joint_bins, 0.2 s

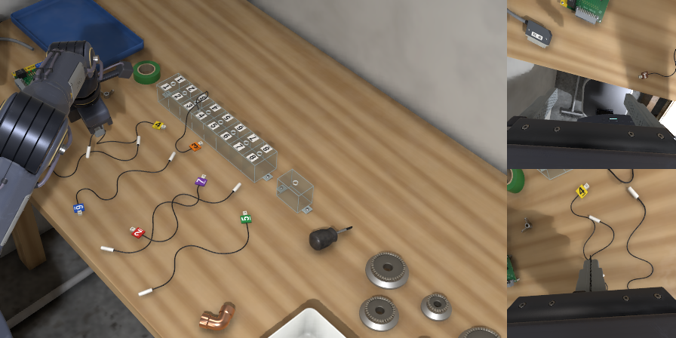R joints -8 31 19 93 -34 55 62, 514 -74 79, 23 11 -97, -34 -92 -18, 1. L joints -28 12 -13 97 -17 77 20, 409 181 151, 0 0 -100, 0 -100 0, 110. Torso joints 371. Camera -227 -1017 1191, 55 41 -72, 61 -79 2

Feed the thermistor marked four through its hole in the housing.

144 115 136 131 124 104 90 5 128 128 128 128 128 128 128 255 128
